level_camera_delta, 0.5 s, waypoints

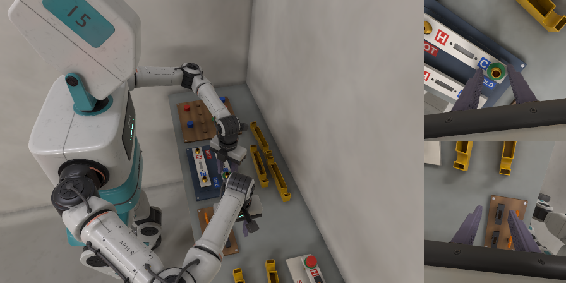R 59 883 434, 0 100 0, -98 0 -22, 53. L 43 942 713, 0 100 0, 81 0 -58, 49. Base. Camera 991, -1 73 68, 100 2 0

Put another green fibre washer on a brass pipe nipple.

L494465556500500500500
